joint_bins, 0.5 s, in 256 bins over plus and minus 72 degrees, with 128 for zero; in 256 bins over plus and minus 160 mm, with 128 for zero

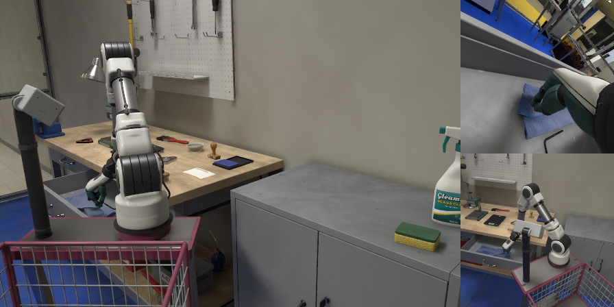R joints -24 36 2 133 -78 -33 5, 623 184 66, 14 3 -99, -15 99 0, 0, tips 9 43 124, 20 47 124, 6 43 74, -10 41 66. Camera -821 -439 684, 96 6 -28, 6 -100 -3

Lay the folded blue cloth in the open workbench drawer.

129 130 128 125 124 126 125 64 129 111 128 127 146 129 128 128 128 128 128 128
